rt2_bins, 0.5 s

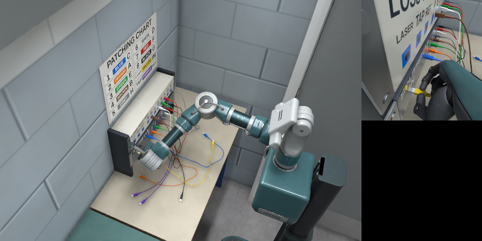R 647 -57 106, 51 -5 -86, -1 -100 5, 0, tips 18 36 106, 20 56 109, 6 45 63, -10 43 56, -22 42 51. Base. Camera 145 774 1345, 25 -65 -72, -92 -39 4

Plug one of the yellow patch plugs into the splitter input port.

0 128 128 128 128 128 128 255 128 128 128 128 128 128 128 128 128 128 128 128 128 128 128 128 128 128
